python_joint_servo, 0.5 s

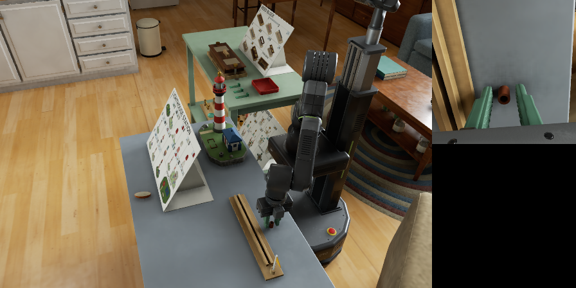R joints -56 42 83 0 54 149, 401 395 759, 1 0 -100, -100 4 -1, 29. Torso joints 299. Base. Camera 814 1058 1739, -24 -74 -63, -95 31 -1
arm.servo_j([-0.985, 0.732, 1.455, -0.006, 0.947, 2.596])
arm.gripper.move(0.029)
torso.move(0.299)
base.move(0.000, 0.000, 0.000)

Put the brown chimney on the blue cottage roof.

arm.servo_j([-0.984, 0.732, 1.455, -0.005, 0.948, 2.595])
arm.gripper.move(0.010)
